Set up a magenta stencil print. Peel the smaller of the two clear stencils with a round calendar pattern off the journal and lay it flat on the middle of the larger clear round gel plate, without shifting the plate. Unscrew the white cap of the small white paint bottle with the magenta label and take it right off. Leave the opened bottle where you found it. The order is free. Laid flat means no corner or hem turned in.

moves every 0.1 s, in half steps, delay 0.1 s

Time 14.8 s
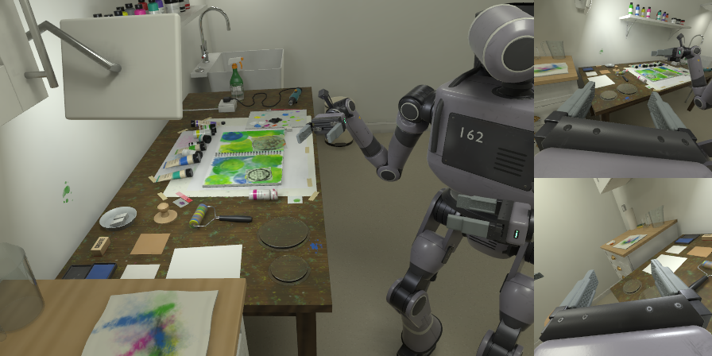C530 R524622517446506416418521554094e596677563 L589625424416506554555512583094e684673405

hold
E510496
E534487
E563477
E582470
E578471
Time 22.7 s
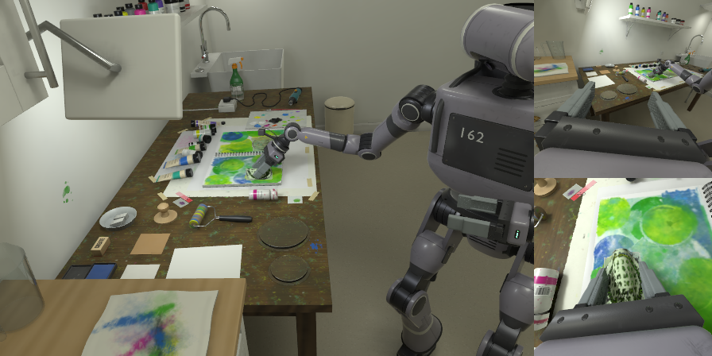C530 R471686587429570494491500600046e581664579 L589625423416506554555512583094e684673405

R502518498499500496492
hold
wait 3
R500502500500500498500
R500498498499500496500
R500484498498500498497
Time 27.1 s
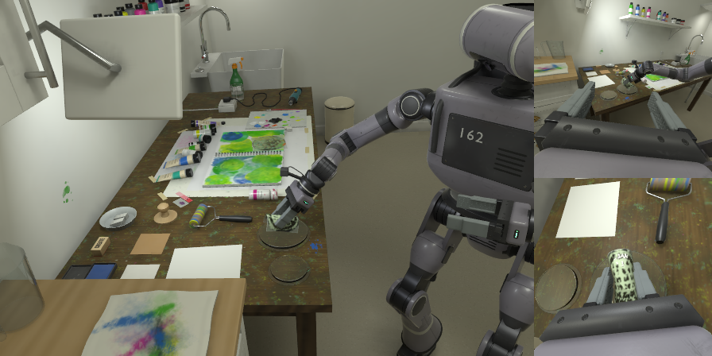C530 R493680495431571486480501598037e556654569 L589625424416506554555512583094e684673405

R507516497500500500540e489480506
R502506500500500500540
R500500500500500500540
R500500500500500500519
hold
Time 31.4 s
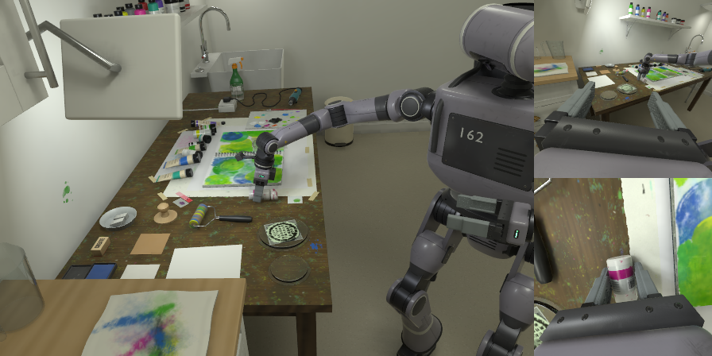C530 R475691548474597502507500600041e552631583 L589625424416506554555512583094e684673405

hold
R500500500500500500493
hold
hold
hold
R500478500 L489506504487500504495
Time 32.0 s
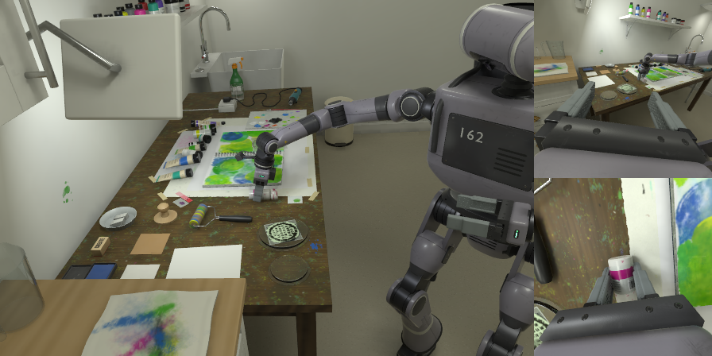C530 R475691548474597502507500600036e552631583 L589625424416506554555512583094e684673405

R500452500 L478512511474500510487
R498422498 L465518514459500515500
R501410492 L459524517450502518484
R512412467499502496500 L452526518444502521500
R524432441499502492500 L452526520442502521494
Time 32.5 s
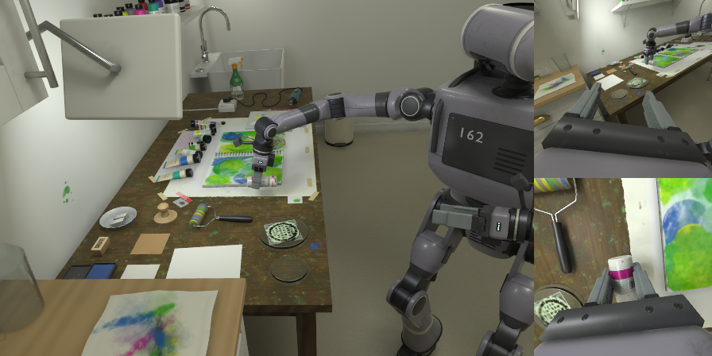C530 R475675547474597502507500600036e551625584 L581629427415513552552544573074e680672403

R532462418500502488500 L452526520442502521500
R536486407498504488500 L452526520442502521495
R539498401498506488500 L452526518442504519500e468492499
R539500401498506488500 L452524518442504519500
R539500399498504486500e473522433 L452526520442506517500
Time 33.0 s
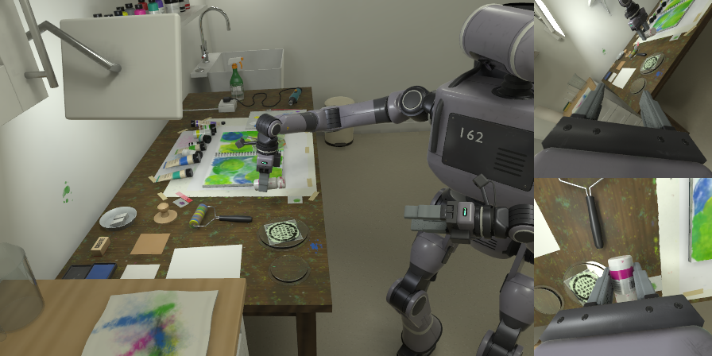C530 R484667525484599501511501599036e544631573 L568636433413522545540584537063e672670402

R539500399498504486500e472500439 L452526520440508516500
R539500401498504488500e473488443 L452524518440508516500
R539500401498506488500e475482443 L454524519441508514500
R538500403498506488500e478484440 L454526521443510513500
R538498403498504488500e481486434 L452526520441512513500
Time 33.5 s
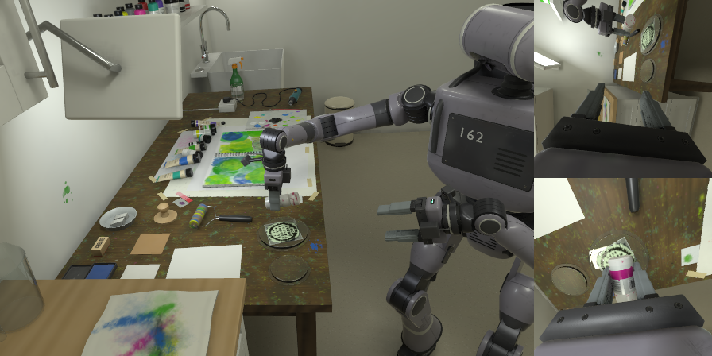C530 R494668498497600500516500599036e537632556 L555642438412530536526595485063e663665400

R541500401498504488500e484488428 L452526518441514513500
R539500401498506488500e488486427 L452524518441514511500
R539500401496506487500e493492422 L452524518442512509500
R539498401496506487500 L454524521442512509500
R538500407498504488500 L456524519444514509500
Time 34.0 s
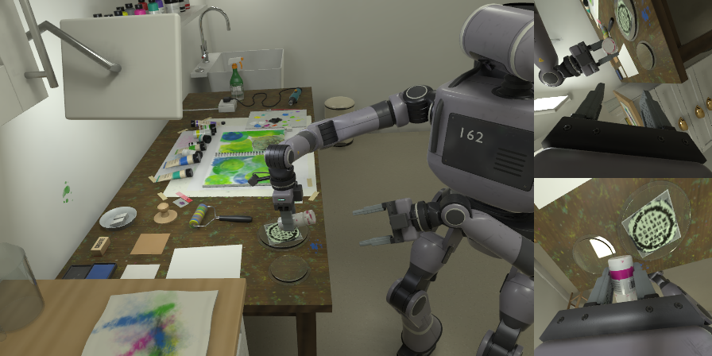C530 R504668472508600498520500598036e533629537 L542649444412538528512575435063e652658399

R535500413498504489500 L459522515446514507500
R528500430497504491500 L465516513459510505500
R520498453499502494500 L476512510471508503500
R511498473 L489506506486504502500
hold
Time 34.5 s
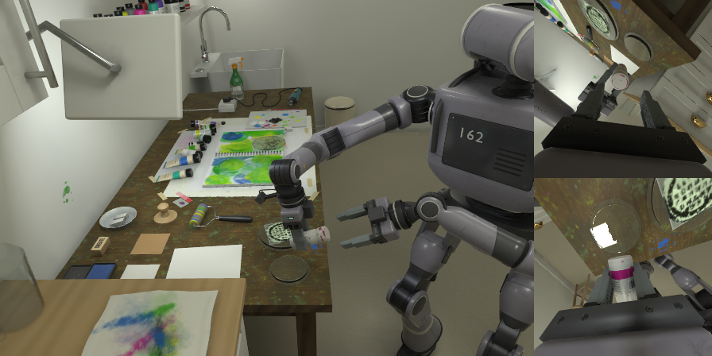C530 R511668454517599496523500597036e535628519 L533654448412542522500546411063e642651400

L500500500500500500500
L500500500
L498502502500500500495
L487506508
L473512514500500500493
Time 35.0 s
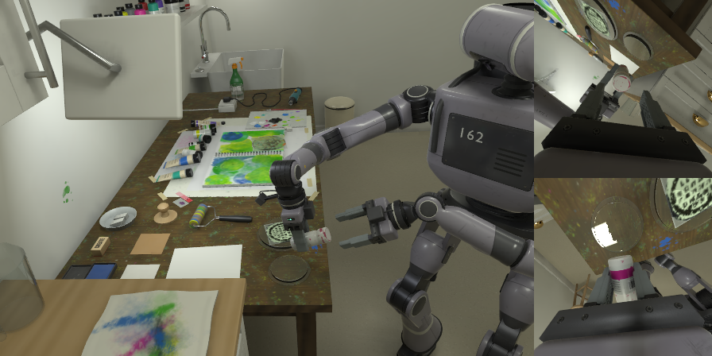C530 R511668453516599496523500597036e535628518 L532654448412542521500545411063e641650401

L463516514
L459518513
L464516510
L470514507
L483508503
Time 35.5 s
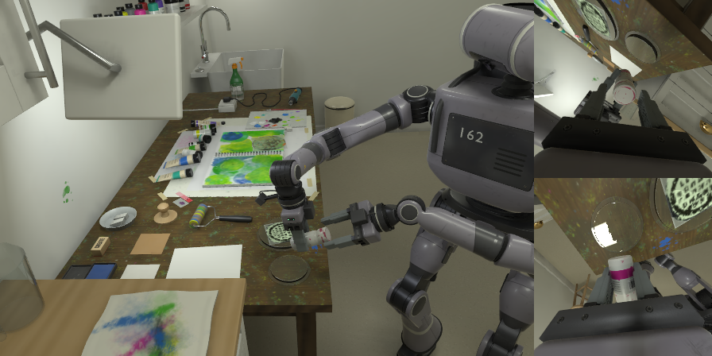C530 R511668453516599496523500597036e535628518 L524658451412542521500545411056e636649407

L494504501500500502497
L500500500500500502497
hold
hold
L500500500500500500493
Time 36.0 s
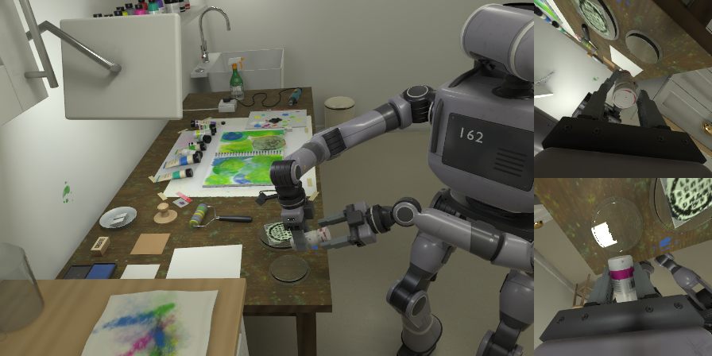C530 R511668453516599496523500597036e535628518 L522659452412542521500545411053e634648408

hold
L500500500500500500493
hold
L500498502500500500493
hold
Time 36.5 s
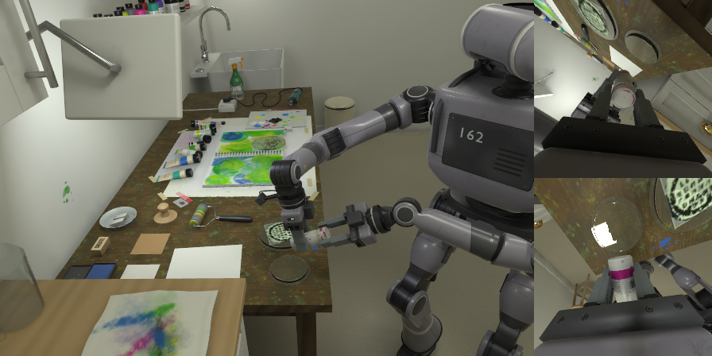C530 R511668453517599496523500597036e535628518 L522659452412542521500545411039e635648408

R500500500500502500500 L500498502500500500493
L500498502502500500504
hold
R500500498
hold
L502500500500500500500
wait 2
L500500502
hold
L500500502504498499500
L500500502517492497500
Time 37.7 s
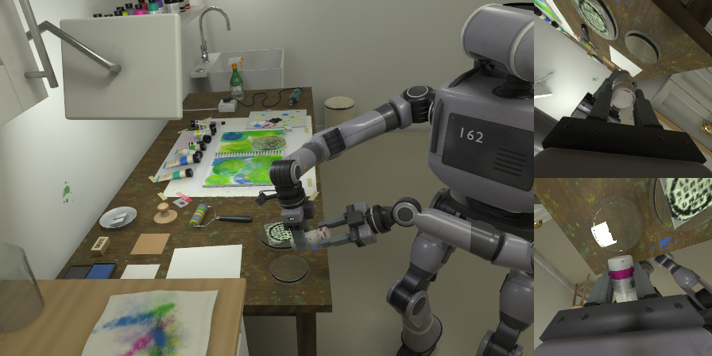C530 R511668453517598496523500597036e535628518 L522659452412542521500546411039e634648408

L500500500536482492500
L500500500561472488500
L500500500580462483500e510546550
L500500500592456481500e508542552
L500500500599452478500e506526537
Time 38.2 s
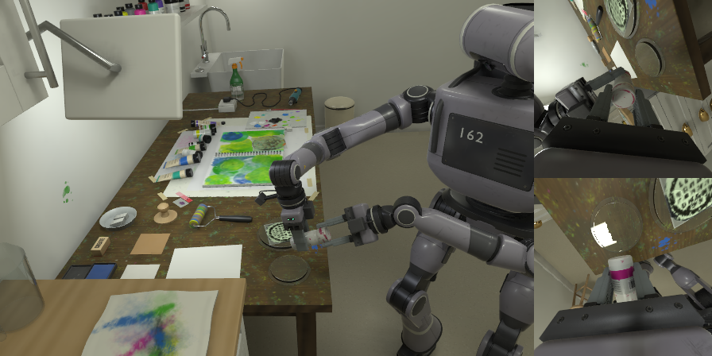C530 R511668453517598497523499597036e535628517 L522659451412542521524579444039e636654414

L500500500601452478500e502508512
L500500502603452479500e501502504
L500498502603452479500e500500500
L500498502603450479500e500500502
L500498502601452478500e500500502
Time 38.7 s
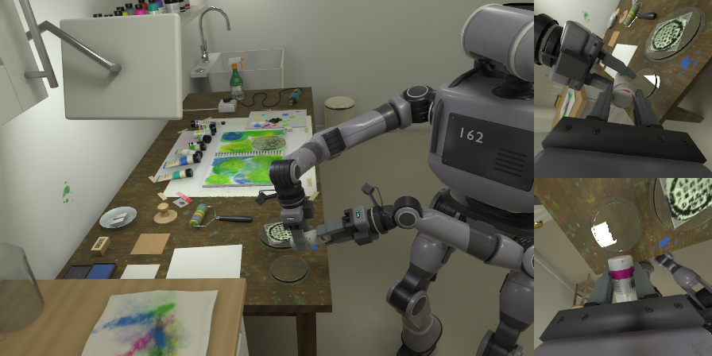C530 R511668453517598496523500597036e535628518 L522659451412542521547579540039e637658419

L500498500601452478500e500498498
L500498500603450479500e500502502
L500496500603450479500e500500500
R502502500 L498496500601450478500e500500502
L498496500601452478500e498498500
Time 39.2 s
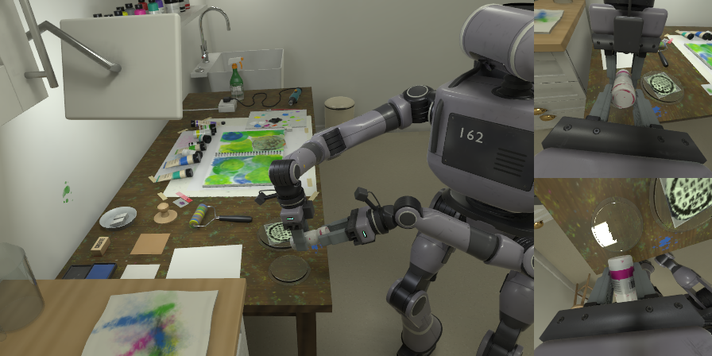C530 R511667453517598496524500597036e535628518 L523659451412542521524501597039e637658419

L498498500601450478500e500500500
L498496498601450478500e500500502
L498496498601450478500e500500498
L498498498601450478500e500502502
L499498496603450479500e500500500
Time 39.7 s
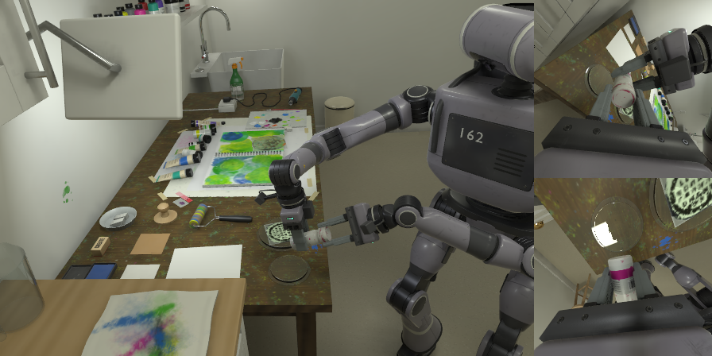C530 R511668453517598496524500597036e535628517 L523659452412543522477423559039e637658419

L499498496594454481516e502500502
L499498496561470488500
hold
hold
L500502500492502501500
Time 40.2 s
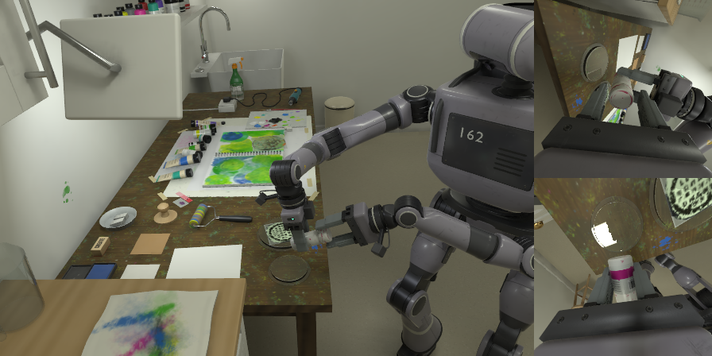C530 R511668453517599496524500597036e535628518 L523659451412542522458409503055e637659420

L500502500458518509500
L500500498422536517500e493464444
L501500496403546520500
L500500498399548522500
L500500500399550522500
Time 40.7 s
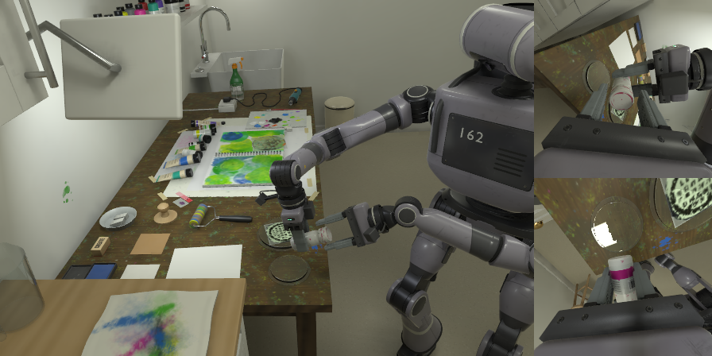C530 R511668453517599496524500597036e535628518 L523659451412542521478423560055e636652411

L500498500401548522500e486432451
L500498498399548522500
L500500498399548522500
L500500500399548522500
L500498500399548522500e480418485
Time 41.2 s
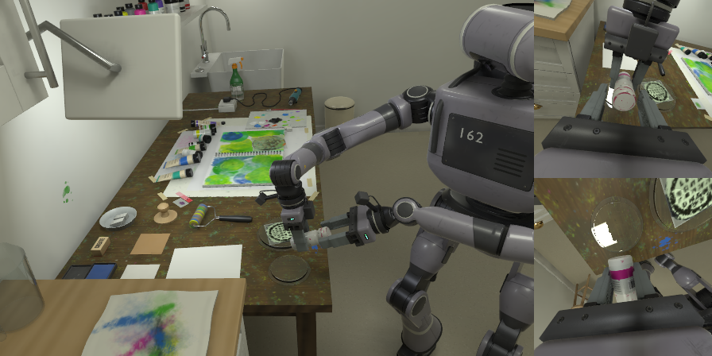C530 R511668453517599496524500597036e535628518 L523659451412542521525503597055e632635400

L500498500401548520500
L500498500401548520500
L500500500401546522500
L500498500407544521500e489452506
L500500500441528513500e495480503
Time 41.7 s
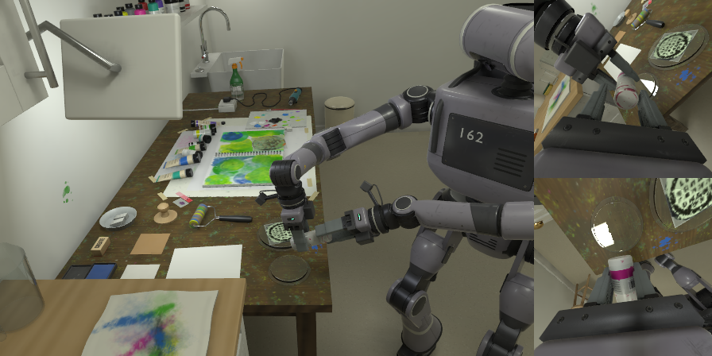C530 R511668453517599496524500597036e535628518 L523659451412542521547580539055e628616398

L500500500477510504500
hold
L500500502500500500493
hold
L500500500
hold
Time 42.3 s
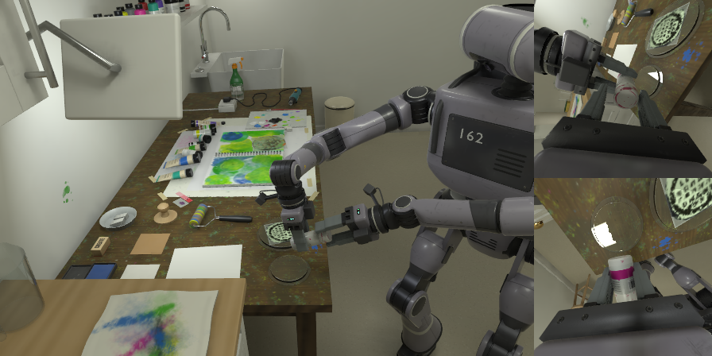C530 R511668453517599496524500597036e535628518 L523659451412542521546587519055e627613399

L500500500502500498493
hold
L498496500500500500493
hold
L498496498500500502493
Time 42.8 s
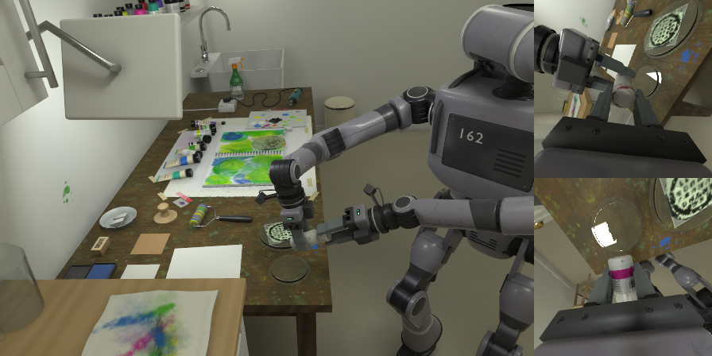C530 R511667453517598496524500597036e535628518 L523659451412543522547586520039e627613399

hold
hold
L498496500500498502504
hold
hold
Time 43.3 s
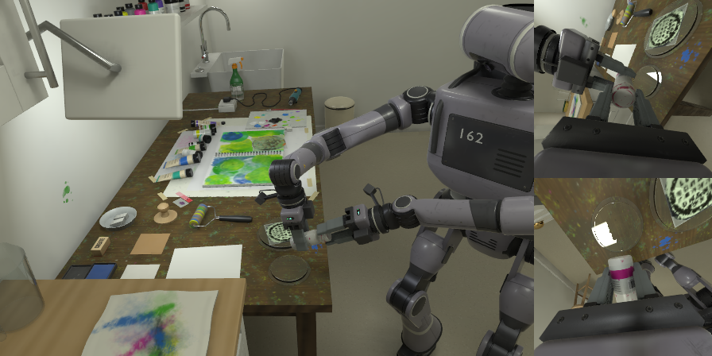C530 R511667453517598496524500597036e535628518 L523659451412543521547586520038e627613399

hold
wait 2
R502504500500500500507 L500498500542480493507
L500500500582460483500
L500500500601452480500e519576495
L500500500601452480500
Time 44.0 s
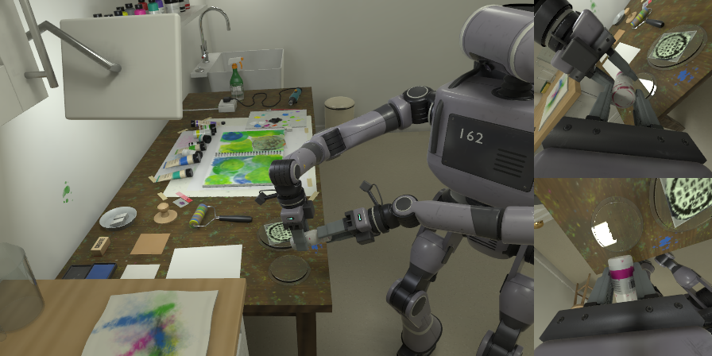C530 R511668453517598496524500597036e535628518 L523659451412543521545561565039e629623398

L502502500601452480500
L502504500601452480500
L500502500603452479500e518578527
L500500500601452478500
L500500500601452478500
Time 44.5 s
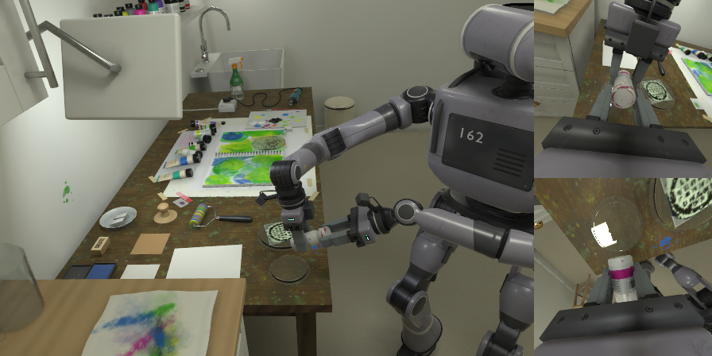C530 R511668453517598496524500597037e535628518 L523660451412542521510473596039e634644404

L502500500601452480500
L502498500601452480500e514556551
R500498502 L502498500601452478500
L504498501599454478500e511542557
L504500499593456479500e509530544
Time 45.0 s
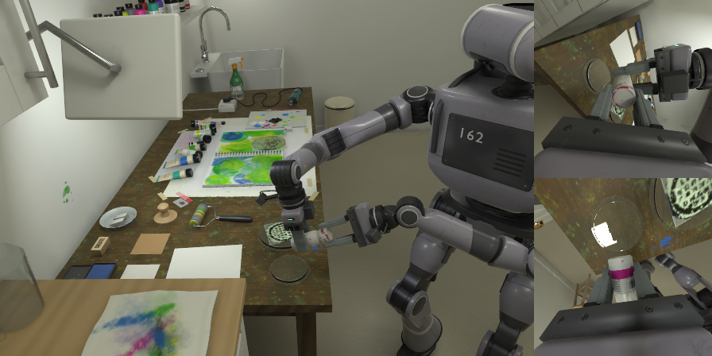C530 R511668453517599496524500597037e535628518 L524659451412542522466411531039e638658418

L502502498559470487500
L500500498521488495500
hold
hold
L511496498
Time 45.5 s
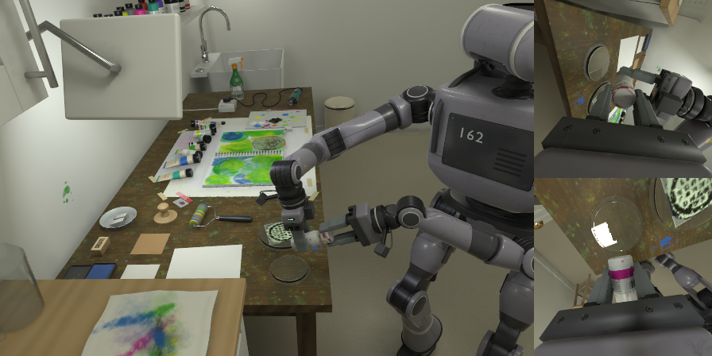C530 R511668453517599496524500597037e535628518 L524659451412542521458409502039e638661421

L521490497
L529486497
R497498504 L529480499499502504500
R490500523502498502500 L523482498496504510500
R482502546501498506500 L516484499493506515500e522508479
